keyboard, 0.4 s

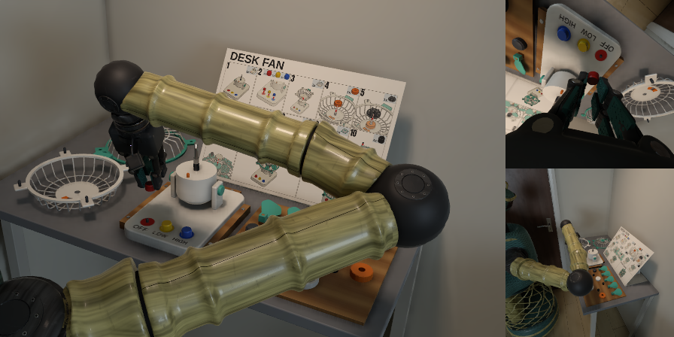R -172 589 1027, 11 91 40, -97 2 23, 19. Camera 1543, 2 49 87, 100 -4 0

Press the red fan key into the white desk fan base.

> a9 f43 w1 x9
